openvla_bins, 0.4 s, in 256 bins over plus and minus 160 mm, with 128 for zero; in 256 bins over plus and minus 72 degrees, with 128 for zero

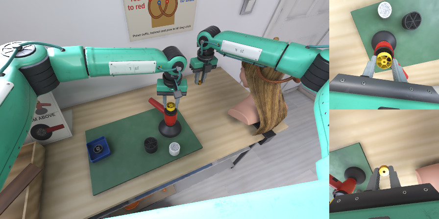R 171 -140 742, 0 65 76, 95 -23 19, 23. L 27 -21 646, 0 65 76, -100 -2 1, 38. Base. Head -9 49. Camera 669, 0 -65 -76

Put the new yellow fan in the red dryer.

128 128 128 128 128 128 40 128 132 134 128 128 128 74 128 128 128 128 128
